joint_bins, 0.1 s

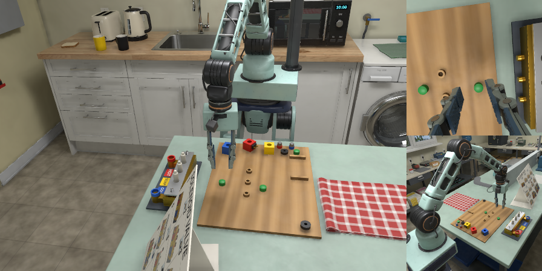R joints 2 40 -4 87 3 53 -18, 585 -39 125, 0 0 -100, 21 -98 0, 40. Torso joints 418. Base. Camera 1386 148 709, -82 -25 -51, -26 96 -5

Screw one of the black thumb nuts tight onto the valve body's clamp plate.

121 135 130 118 127 132 133 73 128 128 128 128
